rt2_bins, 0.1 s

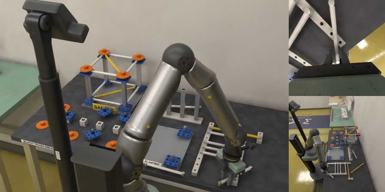R 292 -307 27, 3 4 -100, -64 -77 -5, 24. Base. Camera -717 -370 1032, 78 31 -54, 35 -93 -2

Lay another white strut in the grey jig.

0 128 128 128 128 128 128 255 128 128 128
